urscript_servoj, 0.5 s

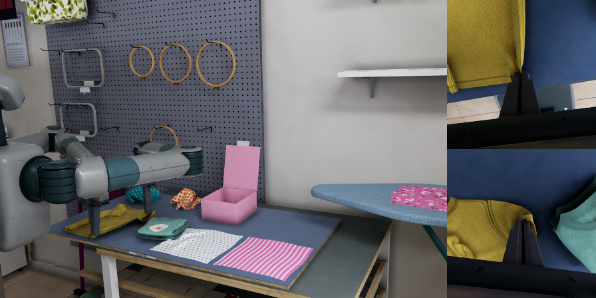R joints 88 29 -90 99 -93 86 -74, 618 -105 61, 3 4 -100, -59 -81 -5, 2. L joints 94 9 -102 124 88 -81 110, 391 -25 38, 0 5 -100, -9 -99 -5, 2. Torso joints 526. Base. Camera -768 -1228 657, 86 47 -20, 47 -88 -4
servoj([1.5391, 0.5100, -1.5785, 1.7339, -1.6242, 1.5008, -1.2901]) # right
rq_move(251) # right
servoj([1.6475, 0.1550, -1.7773, 2.1702, 1.5395, -1.4171, 1.9188]) # left
rq_move(250) # left
set_torso([0.526])
set_base([0.000, 0.000, 0.0000])

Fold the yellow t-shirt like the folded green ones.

servoj([1.5981, 0.3917, -1.5847, 1.6614, -1.5848, 1.5900, -1.4306]) # right
servoj([1.6418, 0.2695, -1.7417, 2.2475, 1.5102, -1.3598, 1.8876]) # left
rq_move(255) # left
set_base([0.000, 0.000, 0.0001])
